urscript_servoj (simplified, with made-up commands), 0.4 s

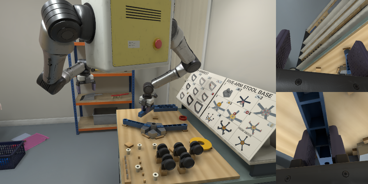R joints 10 62 -60 108 38 -55 -57, 301 -356 913, 11 3 -99, -94 -32 -11, 25. L joints 46 4 -56 77 39 -101 53, 530 -16 1075, 0 0 -100, 0 -100 0, 94. Torso joints 600. Base. Camera -571 409 1406, 75 -60 -29, -62 -78 1
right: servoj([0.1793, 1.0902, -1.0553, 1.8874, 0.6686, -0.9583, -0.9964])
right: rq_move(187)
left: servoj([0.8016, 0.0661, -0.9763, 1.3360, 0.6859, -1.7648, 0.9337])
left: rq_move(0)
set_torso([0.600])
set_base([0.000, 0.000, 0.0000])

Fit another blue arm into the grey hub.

right: servoj([0.0415, 1.2308, -1.1442, 2.0504, 0.4802, -0.8042, -1.1166])
right: rq_move(255)
set_base([0.000, 0.000, -0.0001])
